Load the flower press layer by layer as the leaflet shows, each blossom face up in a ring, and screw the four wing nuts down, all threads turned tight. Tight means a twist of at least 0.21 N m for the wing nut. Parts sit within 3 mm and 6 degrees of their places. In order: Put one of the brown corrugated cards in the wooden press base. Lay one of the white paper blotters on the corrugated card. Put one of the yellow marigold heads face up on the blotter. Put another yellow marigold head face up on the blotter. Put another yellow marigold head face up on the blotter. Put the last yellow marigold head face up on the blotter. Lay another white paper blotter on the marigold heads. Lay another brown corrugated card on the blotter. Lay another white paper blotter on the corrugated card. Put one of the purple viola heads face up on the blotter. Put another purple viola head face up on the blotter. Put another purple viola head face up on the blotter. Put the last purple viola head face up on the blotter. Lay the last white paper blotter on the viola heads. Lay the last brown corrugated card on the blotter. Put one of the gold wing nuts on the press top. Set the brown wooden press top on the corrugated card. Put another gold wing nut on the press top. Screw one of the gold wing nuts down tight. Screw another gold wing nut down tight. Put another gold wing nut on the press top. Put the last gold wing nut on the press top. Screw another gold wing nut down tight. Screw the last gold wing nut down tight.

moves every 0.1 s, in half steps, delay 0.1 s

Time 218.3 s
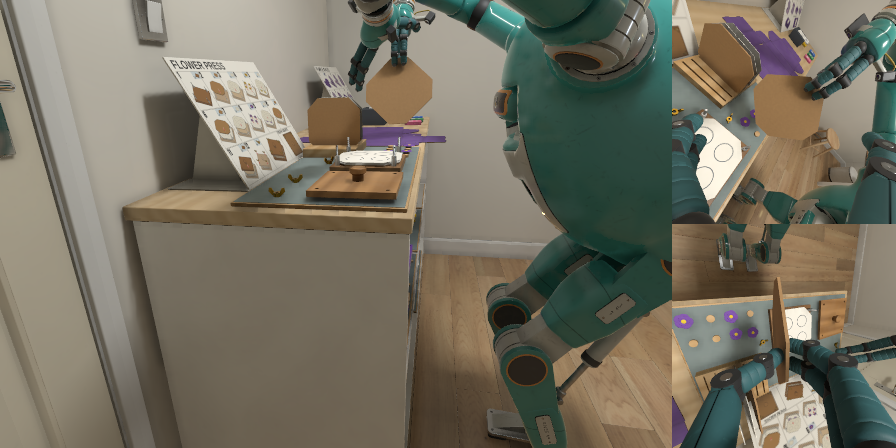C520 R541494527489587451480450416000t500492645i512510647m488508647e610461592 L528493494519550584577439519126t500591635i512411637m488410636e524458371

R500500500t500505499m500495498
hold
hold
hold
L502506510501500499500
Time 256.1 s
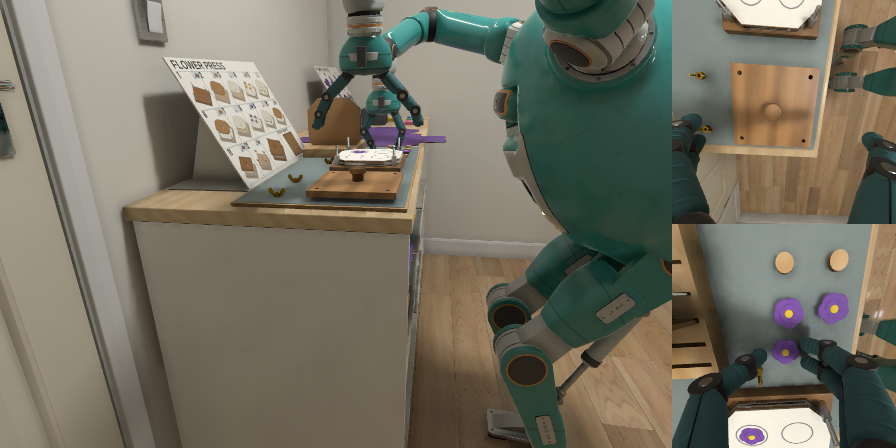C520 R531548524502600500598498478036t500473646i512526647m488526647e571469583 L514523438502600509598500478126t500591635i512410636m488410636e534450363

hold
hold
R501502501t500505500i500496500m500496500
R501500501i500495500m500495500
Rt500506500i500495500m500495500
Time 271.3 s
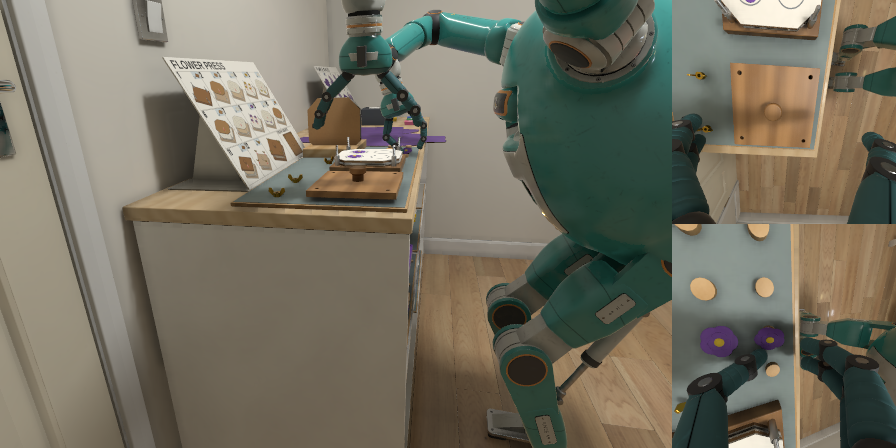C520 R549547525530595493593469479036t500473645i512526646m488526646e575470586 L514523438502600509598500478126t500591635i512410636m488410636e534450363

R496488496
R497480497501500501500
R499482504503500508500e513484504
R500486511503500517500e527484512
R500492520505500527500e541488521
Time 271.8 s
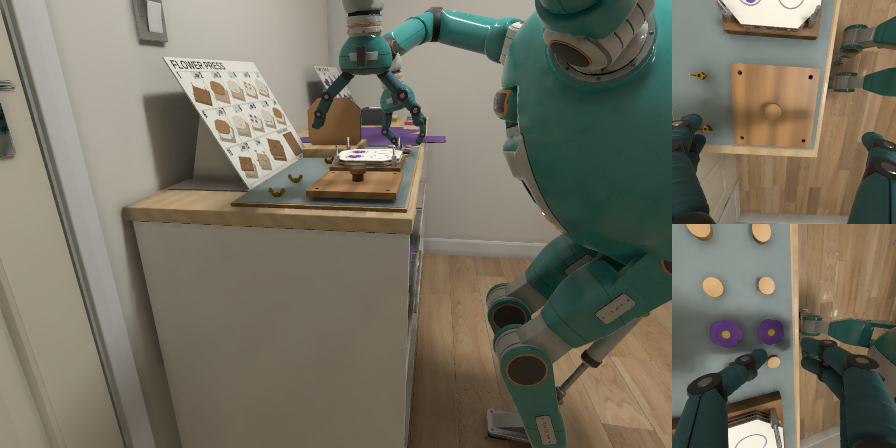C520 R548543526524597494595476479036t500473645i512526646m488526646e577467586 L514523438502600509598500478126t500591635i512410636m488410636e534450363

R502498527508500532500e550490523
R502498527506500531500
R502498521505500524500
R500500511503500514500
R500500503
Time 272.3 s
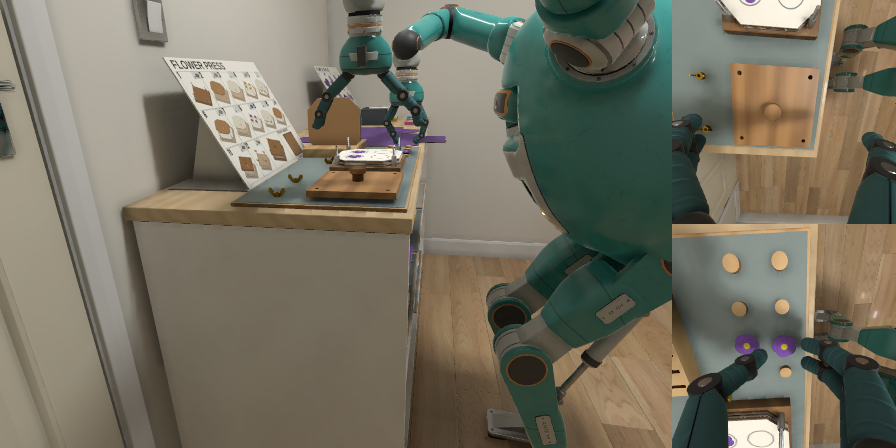C520 R547543531500600499598500478036t500473645i512526646m488526646e588466591 L514523438502600509598500478126t500591635i512410636m488410636e534450363

hold
hold
hold
R494500503
R487502504
R476502507
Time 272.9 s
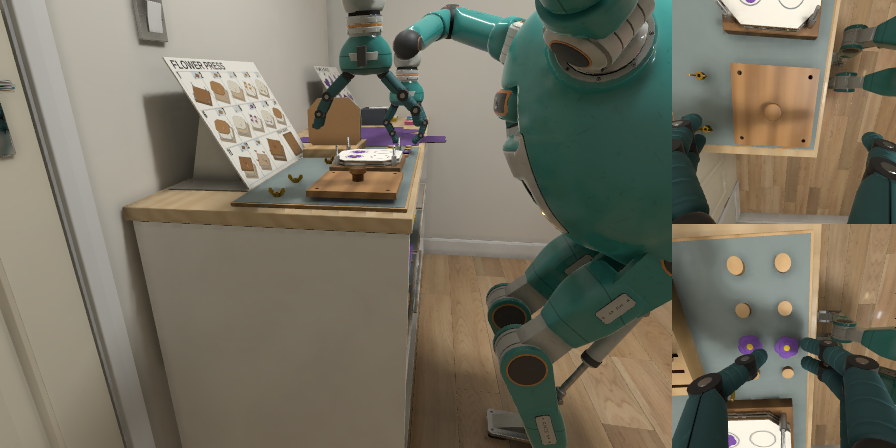C520 R546543532500600500598500478036t500473645i512526646m488526646e588466591 L514523438502600509598500478126t500591635i512410636m488410636e534450363

R466500509
R462500510
R465500510
R473500507
R482500505
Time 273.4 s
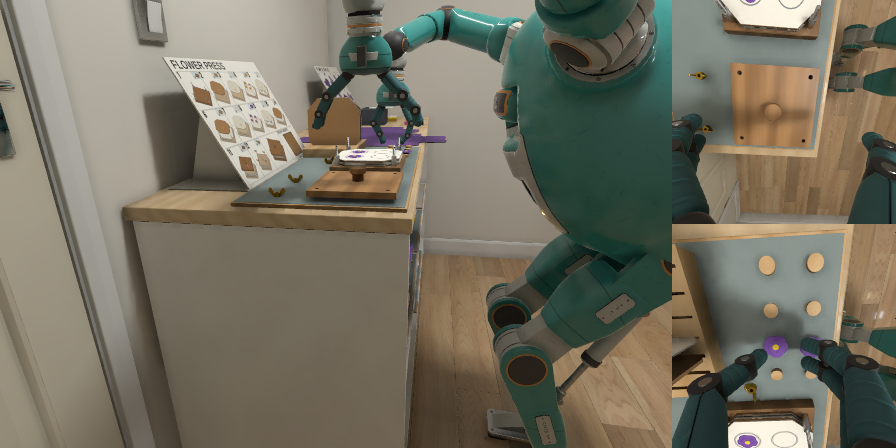C520 R537543534500600499598500478036t500473645i512526646m488526646e584467590 L514523438502600509598500478126t500591635i512410636m488410636e534450363

R492500503
hold
hold
R500500500
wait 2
R497508500501500499500
R494518500500500497500
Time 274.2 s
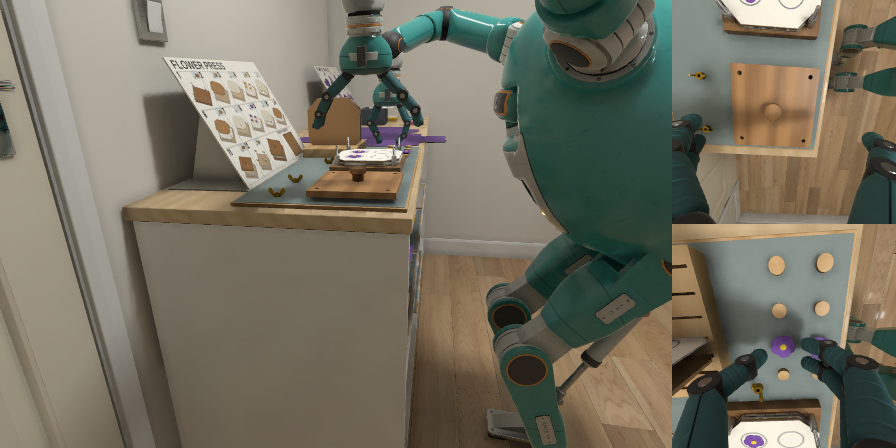C520 R536543535500600500598500478036t500473645i512526646m488526646e583467590 L514523438502600509598500478126t500591635i512410636m488410636e534450363

R496524499499500496500e487506496
R497524500e489504495
R497522500
R500516500
hold
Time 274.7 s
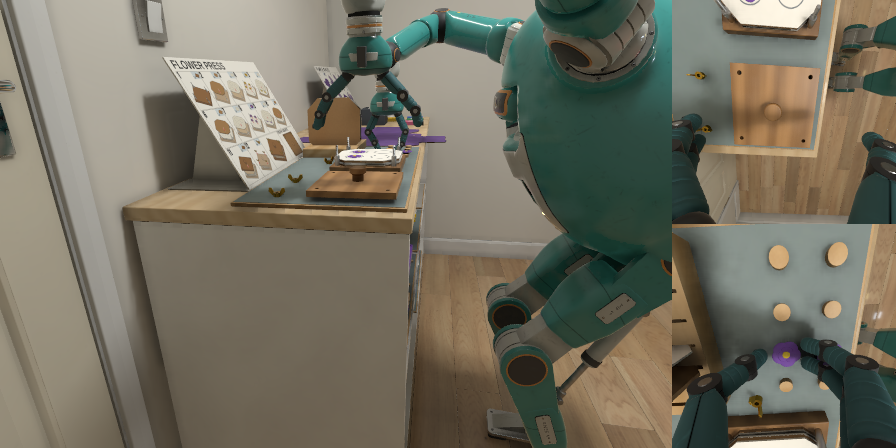C520 R535549535502600499597498478036t500473645i512526646m488526646e581469589 L514523438502600509598500478126t500591635i512410636m488410636e534450363

R500502500
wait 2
Rt500504500i500495500m500496500
R500500500
Rt500505500i500495500
Rt500505500i500495500m500496500
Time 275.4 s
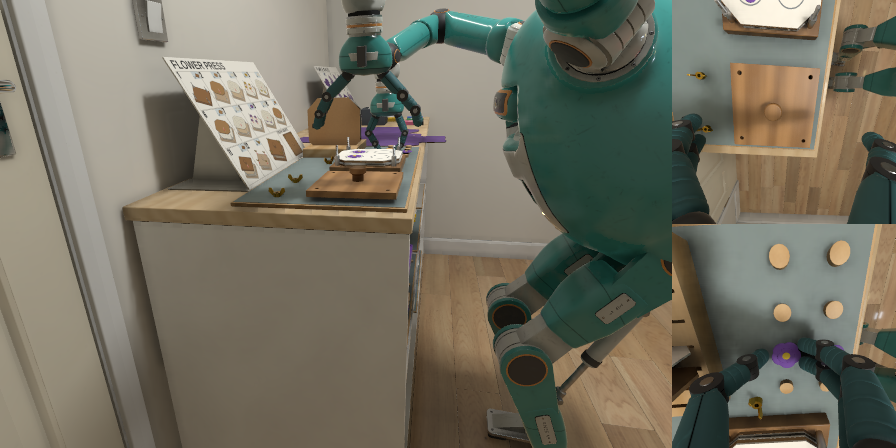C520 R535549535502600499598498478029t500476645i512522646m488523646e581469589 L514523438502600509598500478126t500591635i512410636m488410636e534450363

Rt500505500
Rm500496500
Rt500502499m500499500
R501500499
R501492496
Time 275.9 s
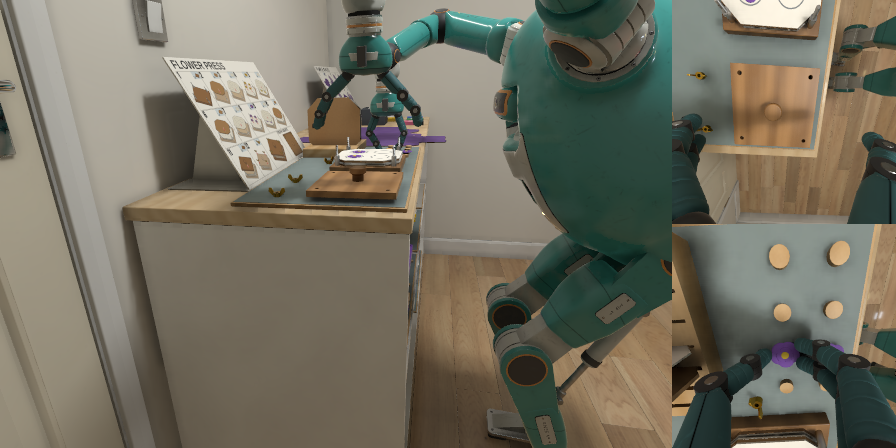C520 R535549535502600499598498478025t500478645i512519647m488521646e581469589 L514523438502600509598500478126t500591635i512410636m488410636e534450363

R498480490
R492468470
R488458449
R483450428e451470458
R482452413
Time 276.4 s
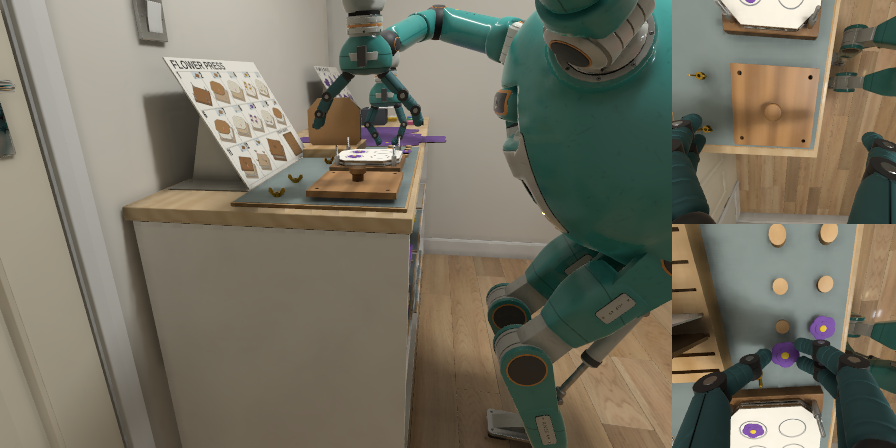C520 R533540524502600499598498478025t500478645i512519647m488521646e574464583 L514523438502600509598500478126t500591635i512410636m488410636e534450363

R482460401
R480470397
R479484396e432484420
R479494396e437486413
R482508404
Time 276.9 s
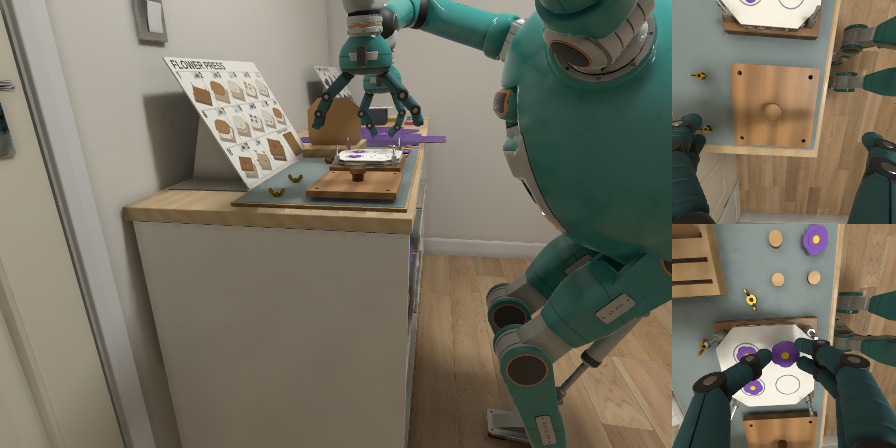C520 R527533496503600500598497478025t500478645i512519647m488521646e556459563 L514523438502600509598500478126t500591635i512410636m488410636e534450363

R483518417
R489530442
R494534466
R497528486
R500518497
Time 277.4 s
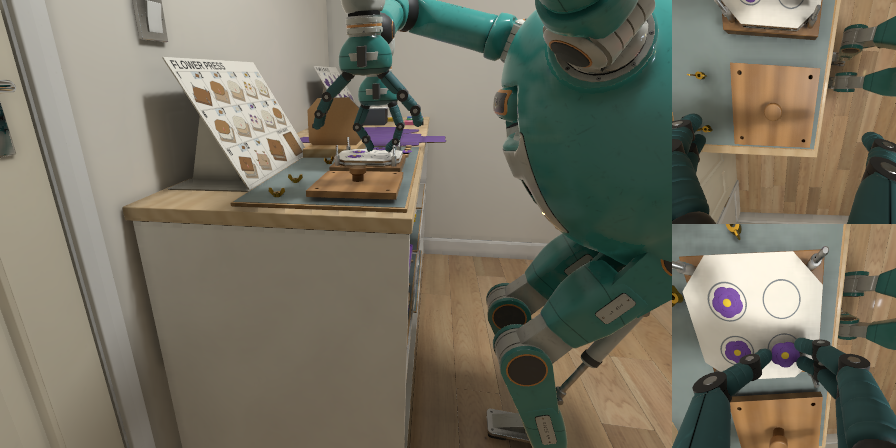C520 R525540482503600499597497478025t500478645i512519647m488521646e547464551 L514523438502600509598500478126t500591635i512410636m488410636e534450363

hold
R500502500
hold
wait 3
R497500500500502500500
hold
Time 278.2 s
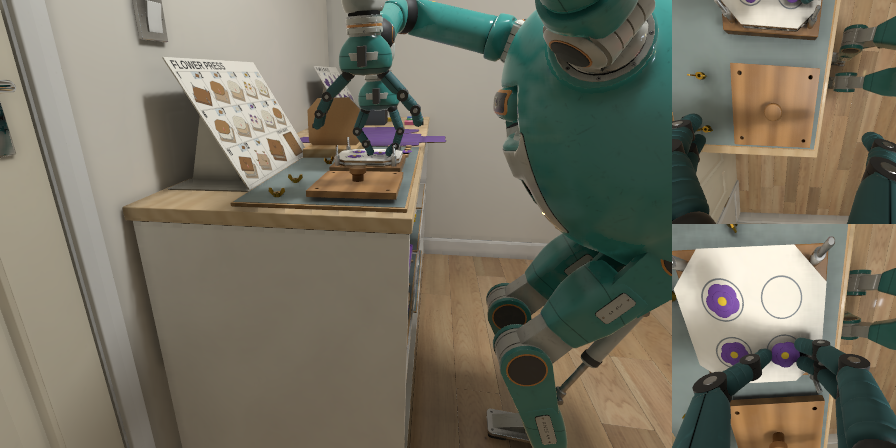C520 R524541482502600499597498477025t500478645i512519647m488521646e547464551 L514523438502600509598500478126t500591635i512410636m488410636e534450363

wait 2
Rt500501500i500499500
Rt500501500i500499500m500499500
Rt500498500i500502500m500502500
Rt500497500i500503500m500503500
Rt500496500i500505500m500505500
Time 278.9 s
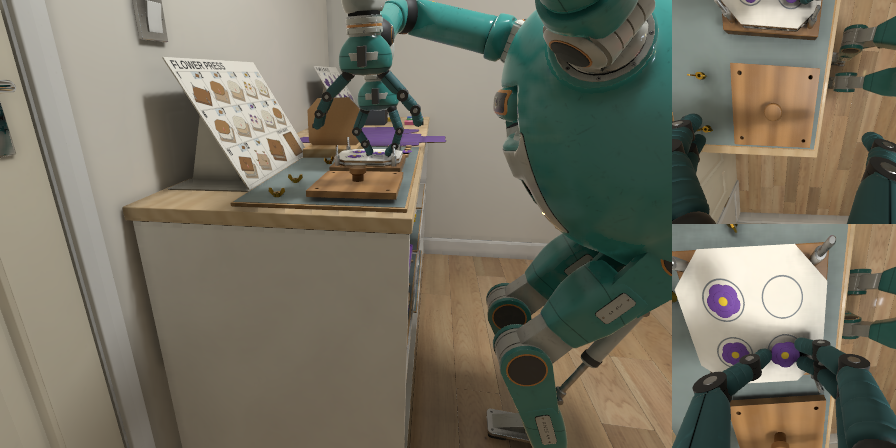C520 R524541482502600499597497477027t500477645i512520647m488522647e547464551 L514523438502600509598500478126t500591635i512410636m488410636e534450363

Ri500505500m500503500
hold
Rt500499500
R501494504
R503482508e509484506
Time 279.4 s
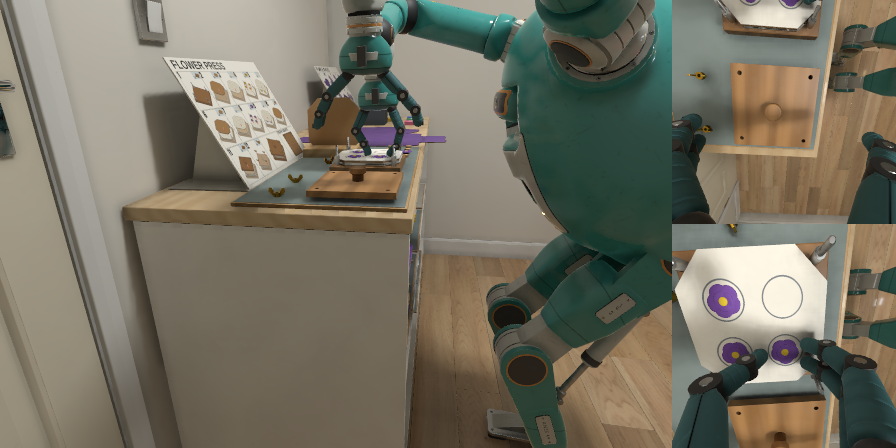C520 R524541482502600499597497477035t500473645i512526647m488526647e547464551 L514523438502600509598500478126t500591635i512410636m488410636e534450363

R506470523
R512462545
R517466572501500501500
R520480594e558488581
R527496604501500501500e568494585
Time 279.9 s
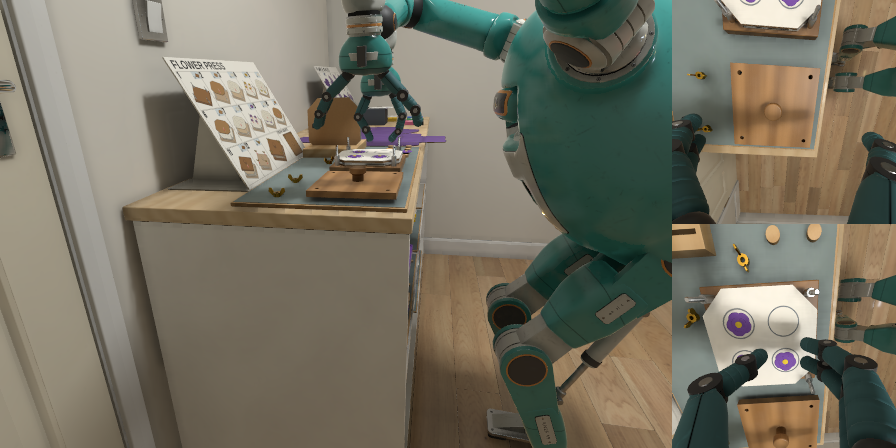C520 R527533494501600499597499477035t500473645i512526647m488526647e557460565 L514523438502600509598500478126t500591635i512410636m488410636e534450363

R538508604501498501500e575506587
R550520598e580514584
R559530591e582514571
R561534578
R553532563500500500500
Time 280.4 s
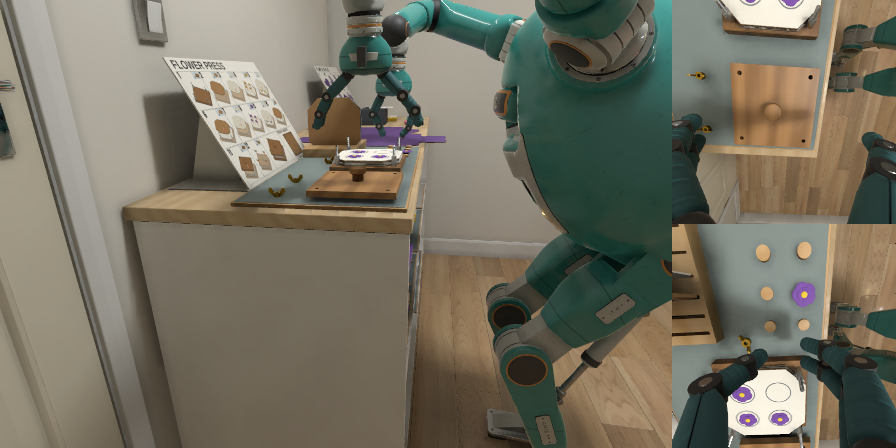C520 R540537521500600500598500478035t500473645i512526647m488526647e579463586 L514523438502600509598500478126t500591635i512410636m488410636e534450363

R539526546
R522518529
R507510515
R503504506
hold
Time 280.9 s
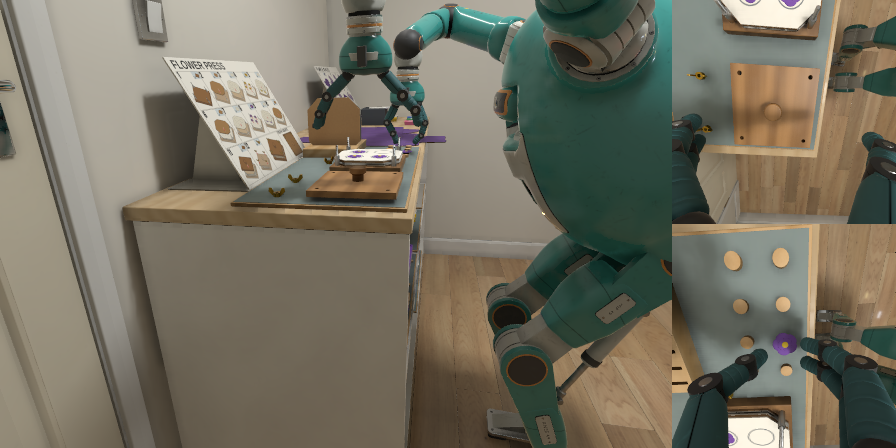C520 R547543531500600500598500478035t500473645i512526647m488526647e587465591 L514523438502600509598500478126t500591635i512410636m488410636e534450363

hold
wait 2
R499508501500500497500
R499518501
R497524500500500497500
R497524500500500497500
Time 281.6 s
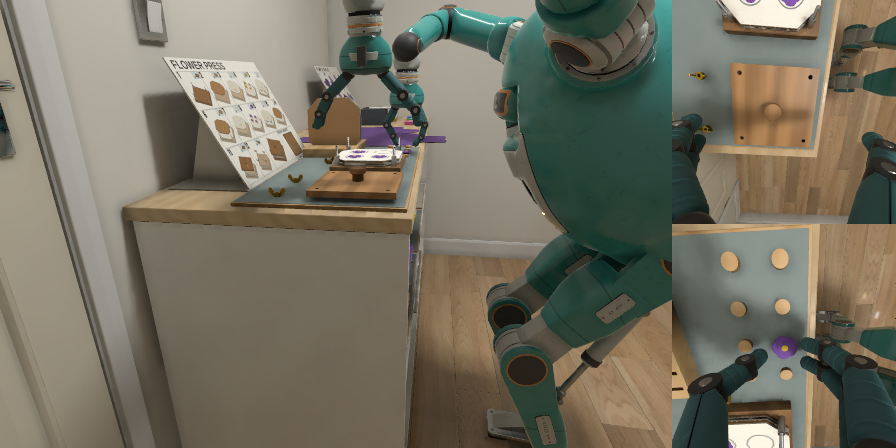C520 R547545531501600500598499478035t500473645i512526647m488526647e586467591 L514523438502600509598500478126t500591635i512410636m488410636e534450363

R500522500
R500516500
hold
hold
Rt500504500i500495500m500496500
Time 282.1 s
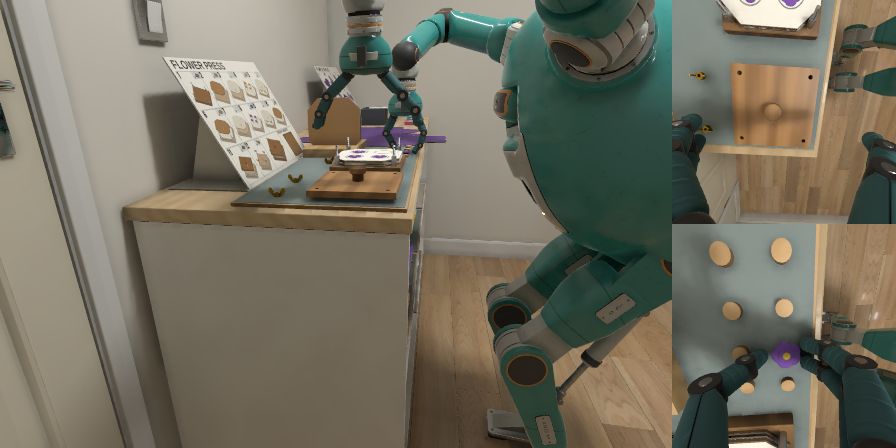C520 R547549531502600500598498478035t500474645i512526647m488526647e584468590 L514523438502600509598500478126t500591635i512410636m488410636e534450363

R500500500i500494500m500495500
Rt500505500i500494500m500495500
Rt500505500i500496500m500495500
Rt500502499i500498499m500498499
hold
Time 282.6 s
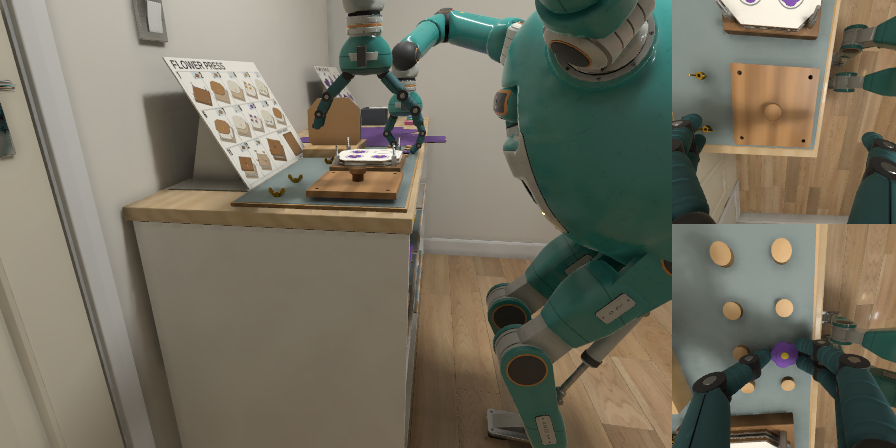C520 R547549531502600500597498478026t500477646i512520647m488521647e584468590 L514523438502600509598500478126t500591635i512410636m488410636e534450363

R501500501
R500498500m500499500
R497490497
R494482492
R480470478
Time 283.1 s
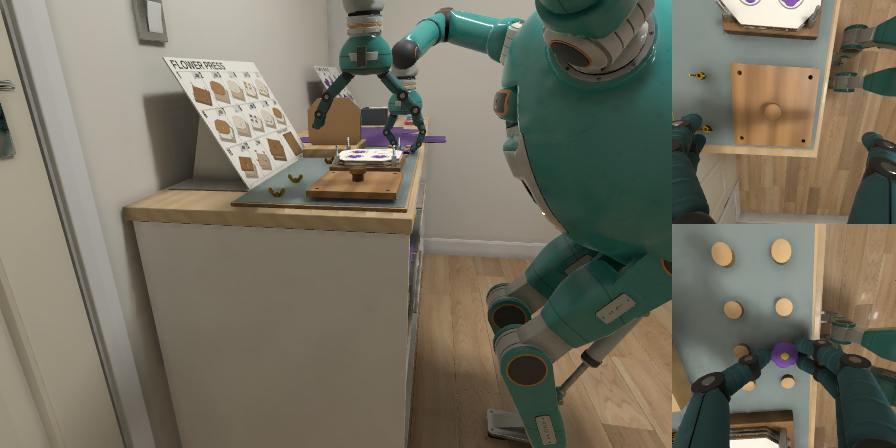C520 R546547530502600500598498478026t500477645i512520646m488521647e584468590 L514523438502600509598500478126t500591635i512410636m488410636e534450363

R465458461e460476472
R450452443e441472457
R441454429e428476444
R445462419500502500500e426480436
R452470414e430484432
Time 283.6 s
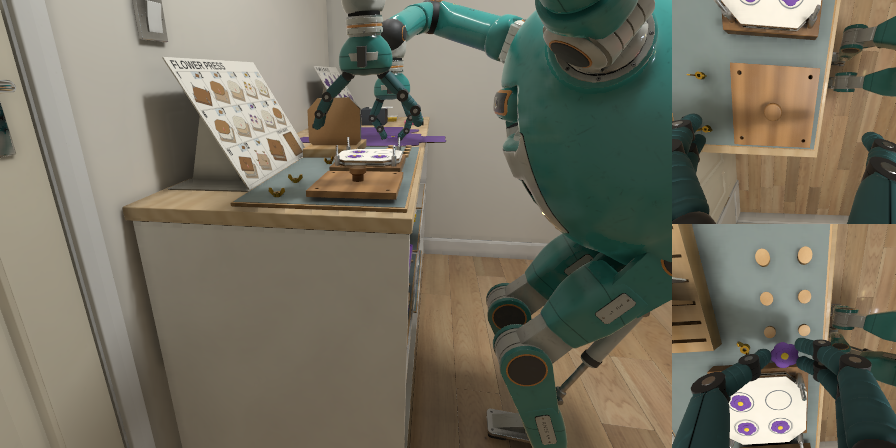C520 R534535514503600500597497477026t500477645i512520646m488521647e568461577 L514523438502600509598500478126t500591635i512410636m488410636e534450363

R466490417e437492433
R478512423e445500439
R486528445
R494536469
R498528487
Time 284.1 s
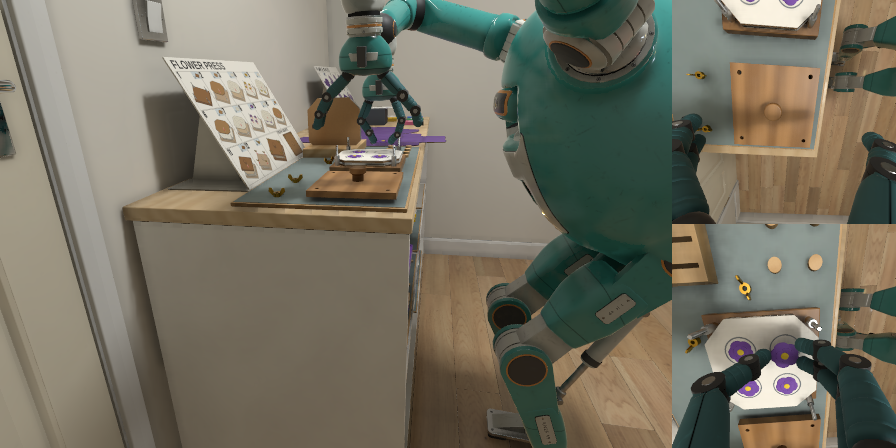C520 R528539497503600500597497477026t500477645i512520646m488521647e554462563 L514523437502600509598500478126t500591635i512410636m488410636e534450363

R500516497
R500506500
hold
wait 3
R501500501
R501500504
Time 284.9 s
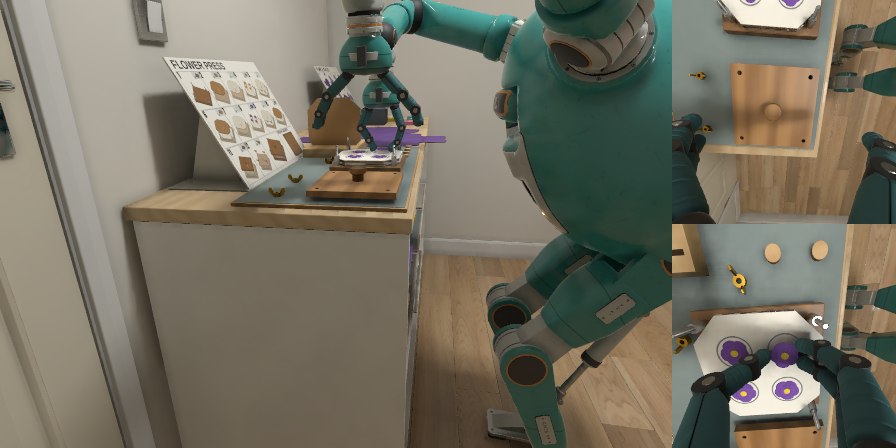C520 R528541496503600500597497477026t500477645i512520646m488521647e554464563 L514523438502600509598500478126t500591635i512410636m488410636e534450363

R501500504
hold
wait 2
Rt500501500
Rt500501500i500499500m500499500
Rt500498500i500502500m500502500
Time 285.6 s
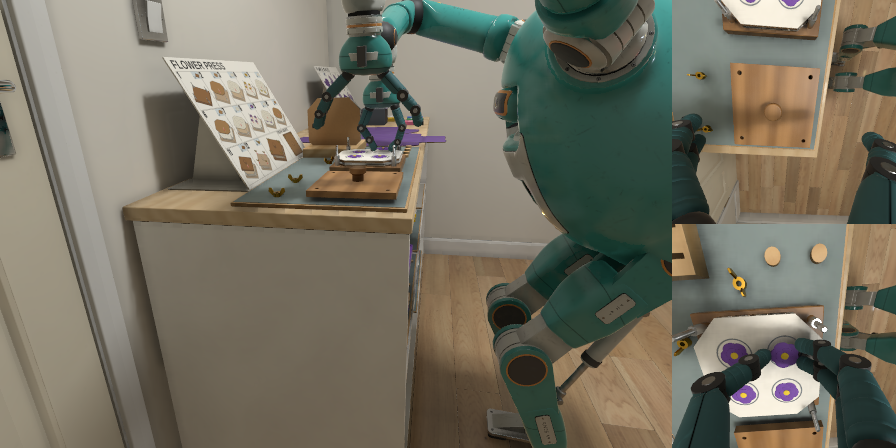C520 R528541497503600500597497477026t500477645i512520646m488521647e554464564 L514523438502600509598500478126t500591635i512410636m488410636e534450363

Rt500497500i500503500m500503500
Rt500497500i500504500m500504500
Ri500504500
Ri500504500m500502500
Rt500499500
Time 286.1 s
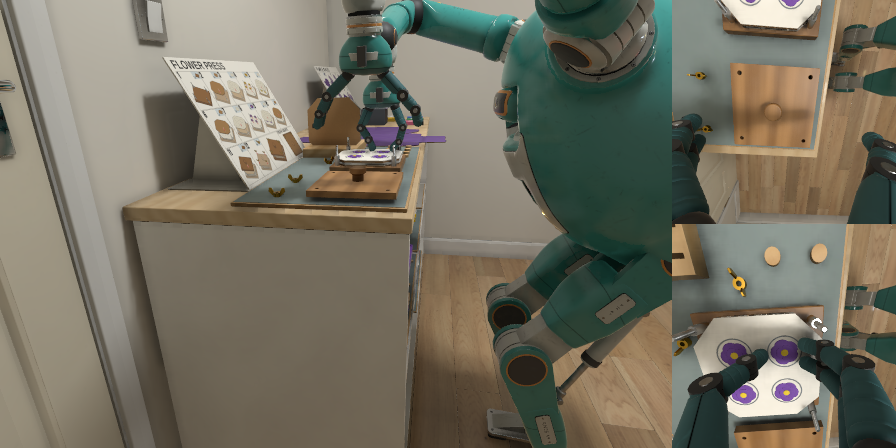C520 R528541497503600500597497477033t500474645i512524646m488525647e554464564 L514523438502600509598500478126t500591635i512410636m488410636e534450363

R500484500
R500454500
R500450500
R501474499
R500494500
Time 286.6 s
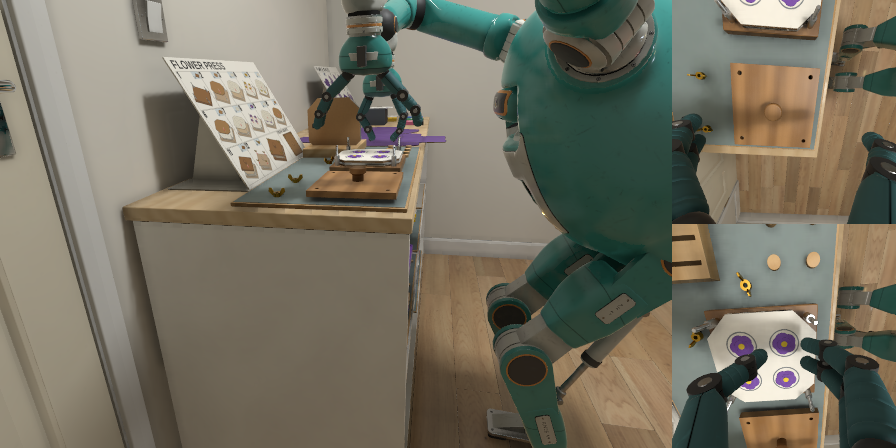C520 R528533497502600499597498477036t500473645i512526646m488526647e556460564 L514523438502600509598500478126t500591635i512410636m488410636e534450363

hold
hold
hold
R497488506500506500500t500508500i500492500m500491500
R492470514500514500500t500511500i500488500m500488500
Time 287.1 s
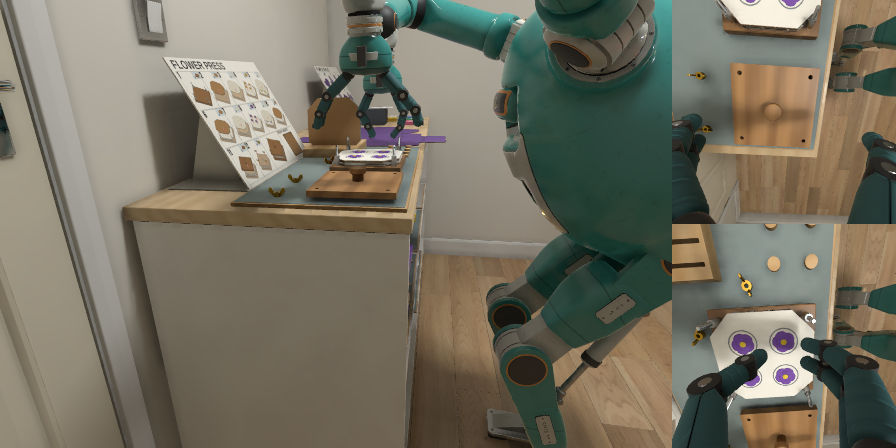C520 R528532497503600500597497475032t500475645i512525647m488524647e556460564 L514523438502600509598500478126t500591635i512410636m488410636e534450363

R488446524500524503500t500503500i500498500m500499500e524470512
R484428534500536503500t500502499i500498499m500498499e533462515
R475420546501546501500t500503500i500496500m500496500e536464518
R471424556501554501500t500502500i500498500m500497500e536470518
R464440568501562501500
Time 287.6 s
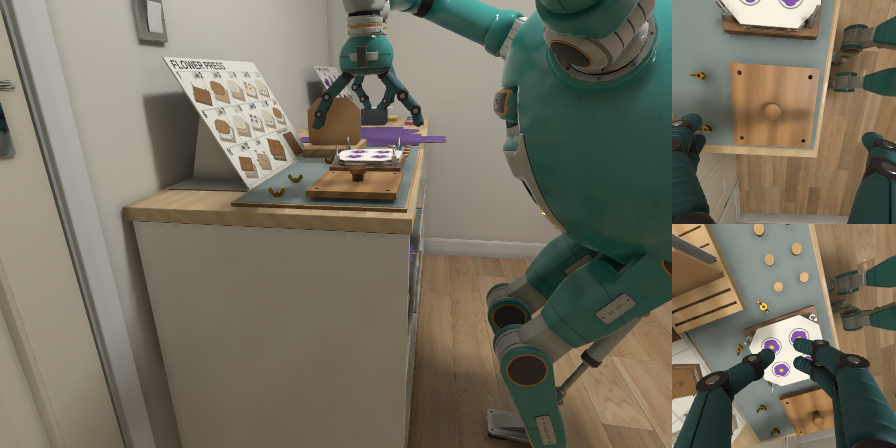C520 R522513508501600499582499442017t500482645i512517646m488516647e565451569 L514523438502600509598500478126t500591635i512410636m488410636e534450363

R459462583501568501500t500502501i500497500m500498500
R452478593501572501500t500501500i500498500
R449486598503576500500t500501500e517502517
R451490600501578499500t500501500e514498511
R450490597501578501500t500502499i500499499m500498499
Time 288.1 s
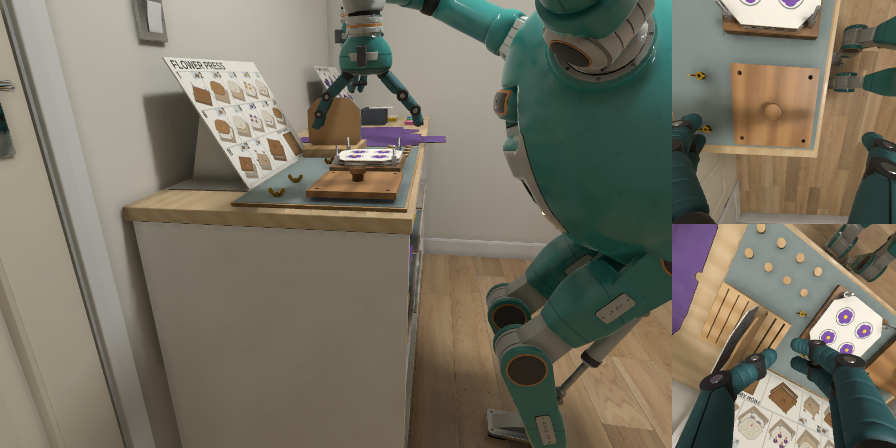C520 R509507533501600499525499403014t500484645i512515646m488514647e571451574 L514523438502600509598500478126t500591635i512410636m488410636e534450363

R455492587501570501500i500499500
R463496573501558501500i500499500
R475498551501538501500i500499500m500499500
R485500530501522501500
R493500513501510501500
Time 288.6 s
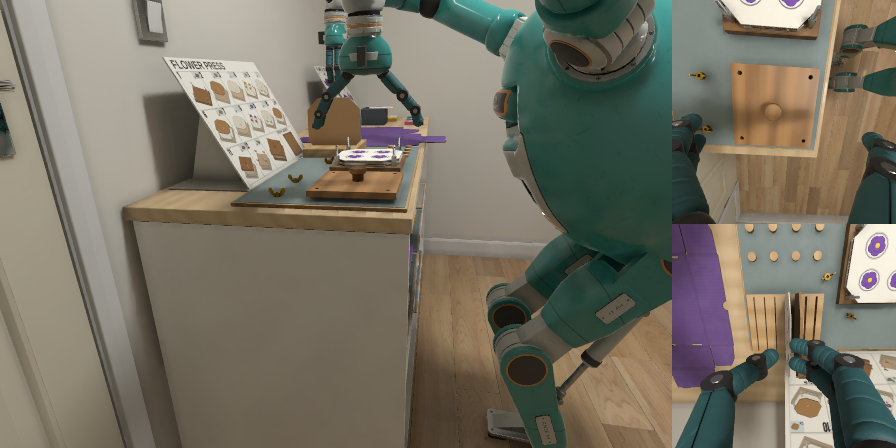C520 R501505550500600499479500402010t500486644i512514646m488513646e571453575 L514523438502600509598500478126t500591635i512410636m488410636e534450363

hold
hold
hold
hold
R498510490
R498520484
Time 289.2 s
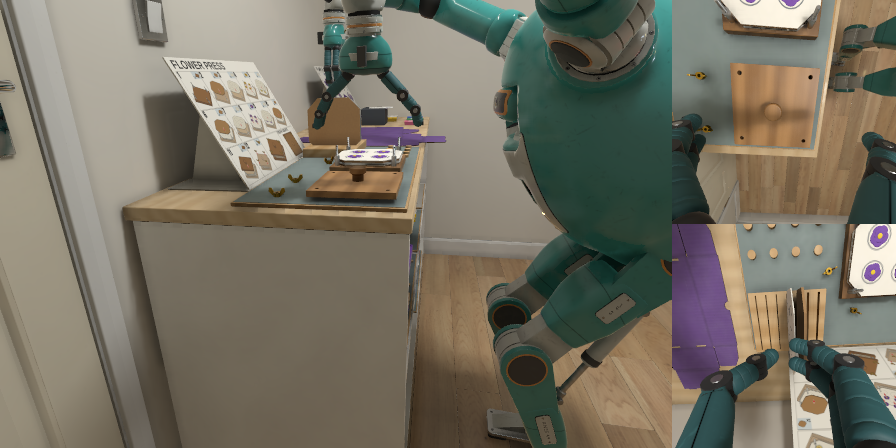C520 R500506549500600500478500403010t500486644i512514646m488512646e570453575 L514523438502600509598500478126t500591635i512410636m488410636e534450363

R498526484
R497526489e494504497
R499524496e494502497
R501520501e499504501
R501516504
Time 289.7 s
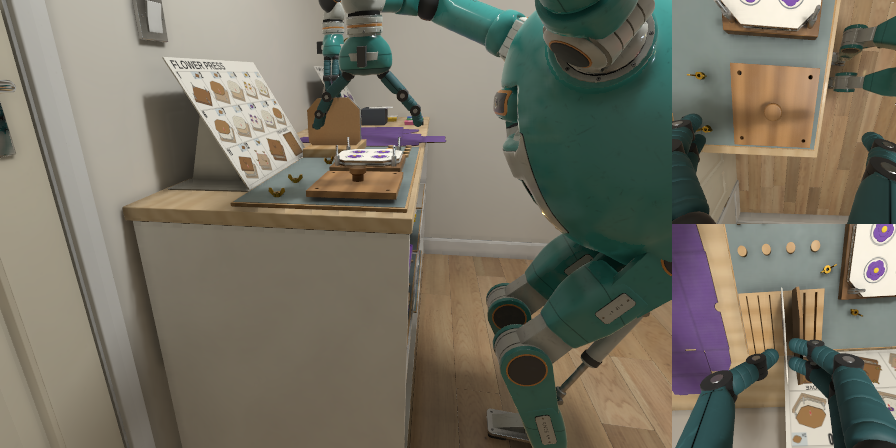C520 R500513547500600500478500403010t500486644i512513646m488512646e569454575 L514523438502600509598500478126t500591635i512410636m488410636e534450363

R501510504
R500504503
hold
R500502500
hold
Rt500501500i500500501m500499500
R500504500i500500501
R500506500t500501500i500501500
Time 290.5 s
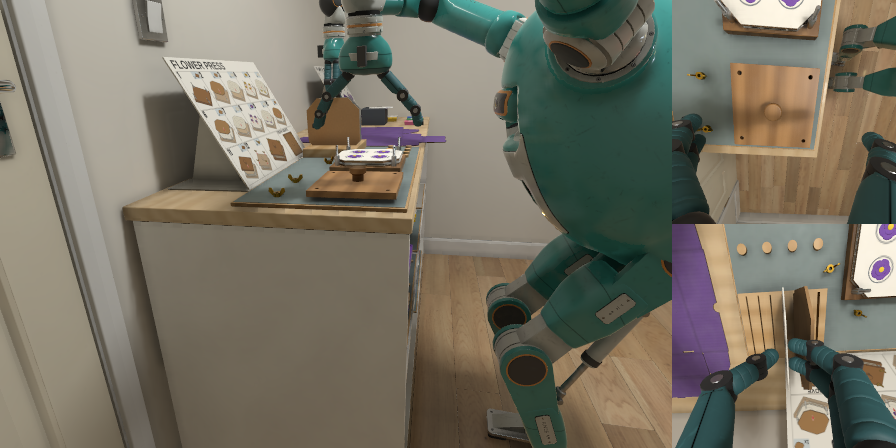C520 R500514548500600500478500403009t500486644i512512646m488512646e570455576 L514523438502600509598500478126t500591635i512410636m488410636e534450363

Rt500501500i500500499m500499500
R500504500t500501500i500501500m500499500
Rt500501500i500501501
Ri500501501
Rt500501500
Ri500501500
Rm500499500
hold
Ri500501501
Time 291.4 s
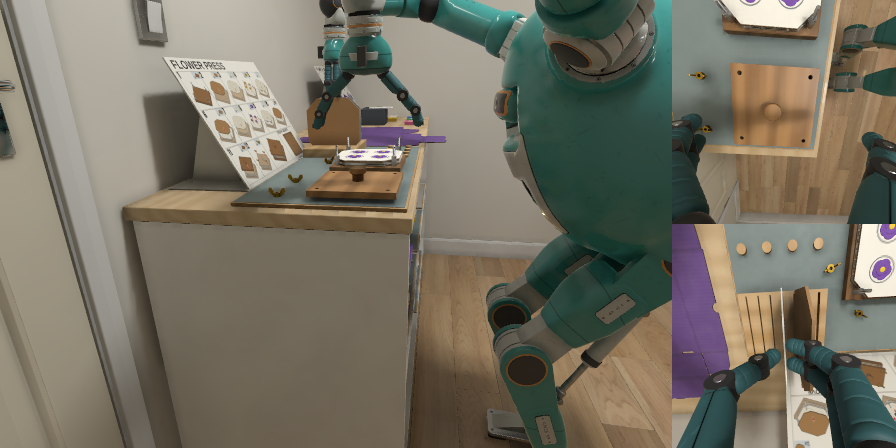C520 R500515548500600500478500403004t500488644i512510645m488509646e570455576 L514523438502600509598500478126t500591635i512410636m488410636e534450363

Rt500501500
hold
Ri500500501
hold
Rt500501500m500499500
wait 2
Rt500501500i500499500m500499500
hold
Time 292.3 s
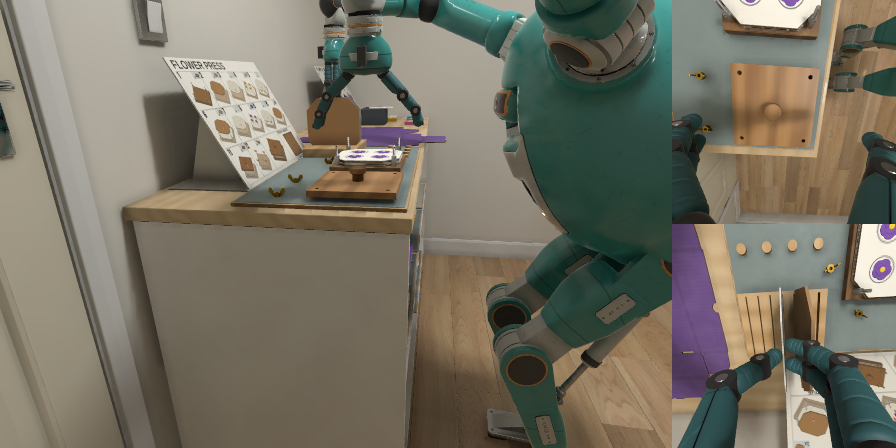C520 R500515548500600500478500403000t500491645i512508646m488508646e570455576 L514523438502600509598500478126t500591635i512410636m488410636e534450363

hold
Rt500501500m500499500
hold
hold
R500500500
Rt500501500
hold
Ri500499500m500498500
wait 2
Rt500502500
hold
Rt500502499i500499500m500498499
R500500500t500502499
Rm500497499 L500500503
L504496515504500499500
R499498501 L510490532510500498500
R500492500 L516482558518500495500
